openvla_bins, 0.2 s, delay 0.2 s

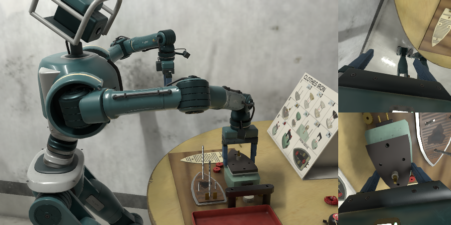R 238 164 1314, 3 94 34, -99 7 -9, 84. L -5 -102 1602, 3 94 35, 10 35 -93, 110. Base. Camera 1467, -4 -94 -35

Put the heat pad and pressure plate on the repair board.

128 129 129 128 128 128 172 128 128 128 128 128 128 255 128 128 128
